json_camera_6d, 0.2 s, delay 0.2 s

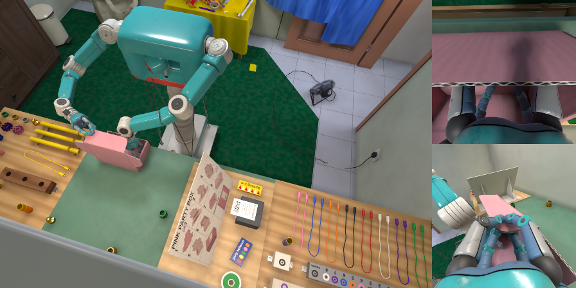R -575 -50 1165, 77 60 -23, -42 74 52, 2, tips 0 -8 123, 7 0 122, 0 8 123, -6 0 123. L -448 51 1362, -8 64 76, 87 -32 36, 53, tips 0 33 123, 33 0 123, 0 -33 123, -33 0 124. Base. Camera 1253, 1 -47 -88
{"right": {"position": [-0.575, -0.050, 1.165], "rotation": [-0.480, 0.307, -0.822, -0.424, 0.739, 0.523], "gripper": 0.002, "thumb": [0.000, -0.008, 0.123], "index": [0.007, 0.000, 0.122], "middle": [0.000, 0.008, 0.123], "ring": [-0.006, 0.000, 0.123]}, "left": {"position": [-0.448, 0.051, 1.362], "rotation": [-0.478, -0.695, 0.537, 0.875, -0.324, 0.360], "gripper": 0.053, "thumb": [0.000, 0.033, 0.123], "index": [0.033, 0.000, 0.123], "middle": [0.000, -0.033, 0.123], "ring": [-0.033, 0.000, 0.124]}, "base": [0.000, 0.000, 0.000]}

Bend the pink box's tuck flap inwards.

{"right": {"position": [-0.577, -0.046, 1.181], "rotation": [-0.417, -0.012, -0.909, -0.486, 0.848, 0.212], "gripper": 0.000, "thumb": [0.000, 0.016, 0.106], "index": [-0.022, 0.000, 0.097], "middle": [-0.001, -0.024, 0.096], "ring": [0.024, 0.000, 0.097]}, "left": {"position": [-0.447, 0.057, 1.374], "rotation": [-0.482, -0.690, 0.540, 0.872, -0.319, 0.370], "gripper": 0.060, "thumb": [0.000, 0.040, 0.125], "index": [0.044, 0.000, 0.125], "middle": [0.000, -0.033, 0.123], "ring": [-0.033, 0.000, 0.123]}, "base": [0.000, 0.000, 0.000]}
